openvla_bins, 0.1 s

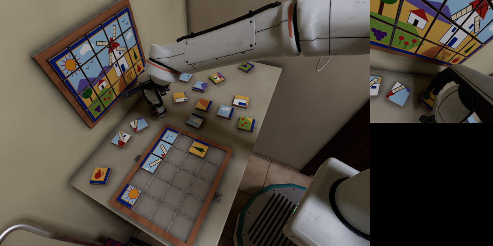R -108 -64 734, 8 61 79, -48 -67 57, 66, tips 21 23 177, 34 110 178, 9 111 178, -14 57 94, -30 56 85. Base. Camera 1437, -8 -60 -79

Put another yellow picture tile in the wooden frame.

127 125 136 127 132 135 124 128 128 128 128 128 128 128 128 128 128 128 128 128 128 128 128 128 128
